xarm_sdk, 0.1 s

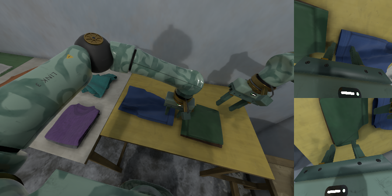R 515 -257 895, 0 26 -97, 9 96 26, 51. L 470 -47 824, 0 9 -100, 6 99 9, 46. Base. Camera 186 16 1264, 62 14 -77, 21 -98 0
right.set_servo_cartesian([514.7, -257.5, 894.7, 164.9, -1.2, 174.7])
right.set_gripper_position(395)
left.set_servo_cartesian([469.6, -46.9, 823.8, 174.7, -0.2, 176.4])
left.set_gripper_position(354)
base.move(0.0, 0.0, 0.0)

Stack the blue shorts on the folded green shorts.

left.set_servo_cartesian([479.9, -44.9, 821.3, 174.8, -0.1, 176.3])
base.move(0.2, 0.0, 0.0)
